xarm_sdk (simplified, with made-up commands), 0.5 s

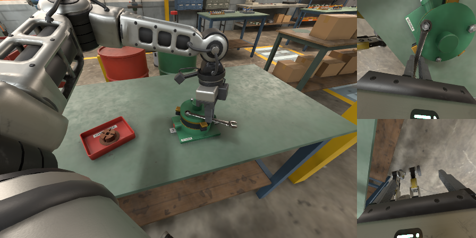R 342 -214 1067, 0 0 -100, 0 -100 0, 110. L 444 154 965, 2 -12 -99, 99 16 0, 13. Base. Head 34 43. Camera 108 47 1271, 61 41 -68, 56 -83 0
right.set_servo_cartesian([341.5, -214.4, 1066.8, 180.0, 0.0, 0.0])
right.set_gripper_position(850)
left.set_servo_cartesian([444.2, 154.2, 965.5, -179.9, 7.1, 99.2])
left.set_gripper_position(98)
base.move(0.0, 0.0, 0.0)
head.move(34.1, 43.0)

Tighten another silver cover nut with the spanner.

right.set_servo_cartesian([341.7, -214.9, 1066.7, 180.0, 0.0, 0.0])
left.set_servo_cartesian([447.0, 154.1, 959.5, -180.2, 5.6, 101.1])
left.set_gripper_position(0)
base.move(-0.2, 0.2, 0.0)
